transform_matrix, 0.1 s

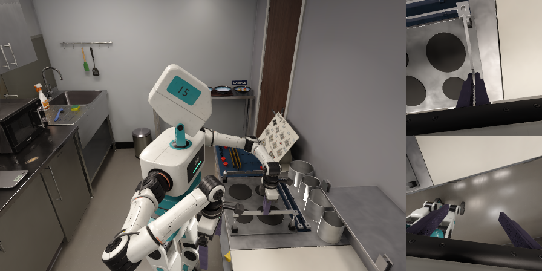R 330 -330 310, 0 0 -100, 0 -100 0, 128. L 473 86 132, -1 1 -100, 37 -93 -1, 6. Base. Camera 506 -867 1046, -31 82 -47, 94 35 -1
right matrix: 1.000 0.000 0.000 0.330 0.000 -1.000 0.001 -0.330 0.000 -0.001 -1.000 0.310; gripper: 0.128
left matrix: 0.928 0.374 -0.009 0.473 0.374 -0.928 0.006 0.086 -0.006 -0.009 -1.000 0.132; gripper: 0.006
base: 0.000 0.000 0.000

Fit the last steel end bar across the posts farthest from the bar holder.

right matrix: 1.000 0.000 0.001 0.329 0.000 -1.000 0.002 -0.330 0.001 -0.002 -1.000 0.310
left matrix: 0.921 0.390 -0.006 0.474 0.390 -0.921 -0.002 0.084 -0.006 0.000 -1.000 0.124; gripper: 0.000
